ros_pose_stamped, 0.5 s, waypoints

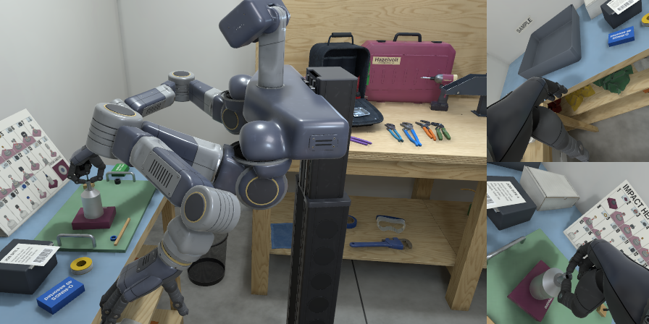R 548 -154 143, 2 -1 -100, 99 17 1, 4, tips 18 33 106, 19 59 107, 6 44 65, -10 42 57, -22 42 52. L 296 407 183, 0 0 -100, -100 0 0, 96, tips 15 12 123, 21 -106 124, 4 -106 125, -13 -107 122, -28 -104 102. Base. Camera 180 924 699, -8 -90 -42, -100 9 1
right_pose: {position: {x: 0.5485, y: -0.1539, z: 0.1435}, orientation: {x: 0.644, y: 0.765, z: 0.001, w: 0.010}}
right_gripper: {position: 0.0036}
right_thumb: {thumb_x: 0.0180, thumb_y: 0.0331, thumb_z: 0.1060}
right_index: {index_x: 0.0189, index_y: 0.0593, index_z: 0.1075}
right_middle: {middle_x: 0.0064, middle_y: 0.0441, middle_z: 0.0648}
right_ring: {ring_x: -0.0104, ring_y: 0.0422, ring_z: 0.0574}
right_little: {little_x: -0.0219, little_y: 0.0416, little_z: 0.0519}
left_pose: {position: {x: 0.2958, y: 0.4069, z: 0.1826}, orientation: {x: 0.707, y: -0.707, z: -0.001, w: 0.000}}
left_gripper: {position: 0.0960}
left_thumb: {thumb_x: 0.0151, thumb_y: 0.0120, thumb_z: 0.1231}
left_index: {index_x: 0.0211, index_y: -0.1057, index_z: 0.1242}
left_middle: {middle_x: 0.0040, middle_y: -0.1062, middle_z: 0.1253}
left_ring: {ring_x: -0.0125, ring_y: -0.1069, ring_z: 0.1215}
left_little: {little_x: -0.0281, little_y: -0.1044, little_z: 0.1022}
base: {forward: 0.0000, left: 0.0000, turn_left: 0.000}

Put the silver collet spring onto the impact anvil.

right_pose: {position: {x: 0.5487, y: -0.1543, z: 0.1287}, orientation: {x: 0.644, y: 0.765, z: 0.001, w: 0.011}}
right_gripper: {position: 0.0000}
right_thumb: {thumb_x: 0.0181, thumb_y: 0.0347, thumb_z: 0.1046}
right_index: {index_x: 0.0196, index_y: 0.0545, index_z: 0.1049}
right_middle: {middle_x: 0.0064, middle_y: 0.0441, middle_z: 0.0647}
right_ring: {ring_x: -0.0106, ring_y: 0.0416, ring_z: 0.0573}
right_little: {little_x: -0.0214, little_y: 0.0412, little_z: 0.0523}
left_pose: {position: {x: 0.2957, y: 0.4066, z: 0.1827}, orientation: {x: 0.707, y: -0.707, z: -0.001, w: 0.000}}
base: {forward: -0.0001, left: 0.0000, turn_left: 0.000}
